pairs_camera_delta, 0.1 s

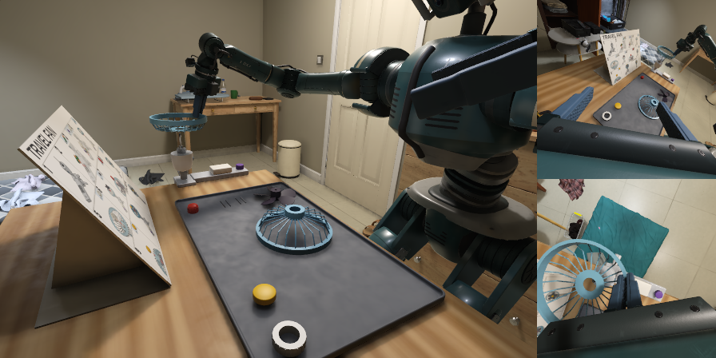R -228 -212 951, -31 82 49, 48 -31 82, 4. L 142 -76 241, -74 21 63, 54 -38 76, 110. Base. Camera 362, 2 -93 -36

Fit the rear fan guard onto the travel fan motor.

R: position x=-2 y=+3 z=+5 rotation rx=+0.1 ry=-0.1 rz=+0.2 grip=-4 | L: position x=+0 y=+0 z=+0 | base forward=+0 left=+0 turn_left=+0.0
